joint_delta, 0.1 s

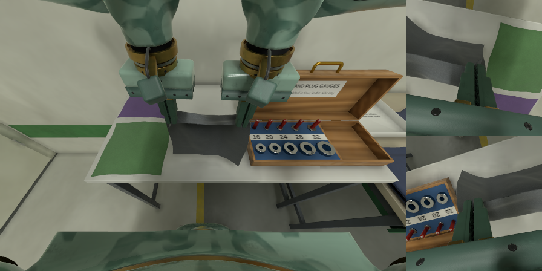R joints 129 30 -97 121 -94 102 -121, 353 -87 250, -1 0 -100, 5 100 0, 3. L joints 132 26 -101 118 -91 98 -127, 362 74 251, 0 1 -100, 5 100 1, 2. Torso joints 313. Base. Head 0 54. Camera 148 0 479, 58 0 -81, 0 -100 0

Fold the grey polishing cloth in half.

R505500505501506505500499 L505501505502506506499499 E500500
